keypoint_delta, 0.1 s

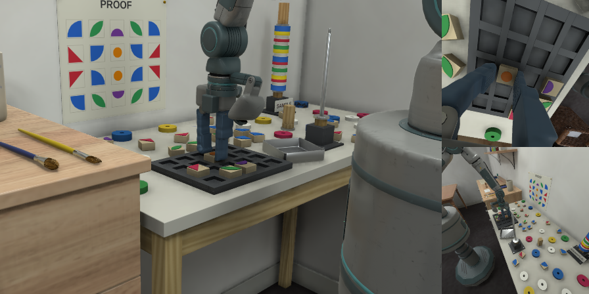R 9 315 1042, 0 100 0, 72 0 -70, 37. Base. Camera 348, 1 28 96, 100 -4 0

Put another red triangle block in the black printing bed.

R500474501496500503503501496
